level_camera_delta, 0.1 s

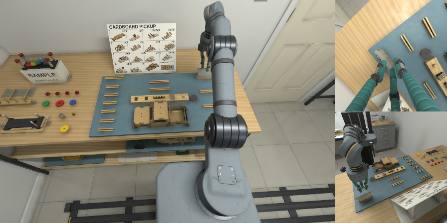R 229 635 726, 10 100 1, 18 -1 -98, 28. Base. Camera 775, 0 84 54, 100 0 0

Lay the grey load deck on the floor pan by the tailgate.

R506505526509511510500 B500500500
